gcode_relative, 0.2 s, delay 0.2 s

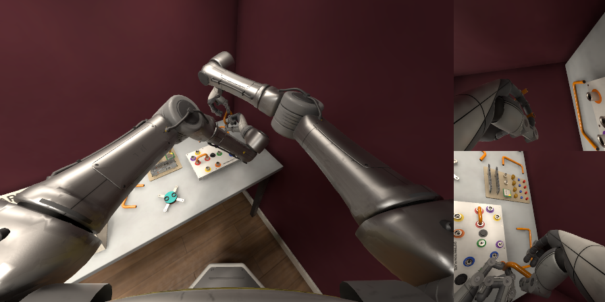R 798 7 1029, 9 -48 -87, 35 83 -42, 29, tips 15 28 134, 26 73 135, 7 74 135, -11 44 71. L 768 -2 975, 41 83 -38, -90 29 -33, 0, tips 18 -41 122, 20 -62 123, 7 -48 68, -11 -46 60. Base. Camera 138 -2 1457, 68 0 -74, -1 -100 0

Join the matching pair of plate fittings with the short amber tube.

T1 G91 G1 X0.1 Y-0.9 Z-1.8 A0.0 B0.0 C0.0 S29.1
T2 G91 G1 X0.1 Y0.3 Z0.0
